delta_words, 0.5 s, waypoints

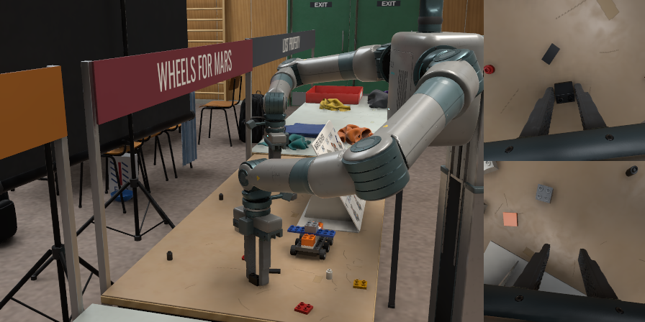R 105 521 1716, 0 100 0, -15 0 99, 51. L 32 607 1184, 0 100 0, 63 0 -78, 37. Base. Camera 623, 0 26 97, 100 1 0

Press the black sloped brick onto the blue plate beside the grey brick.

R right 0 L right 4 up 20 away 5 cw 5 close 16 B500500500
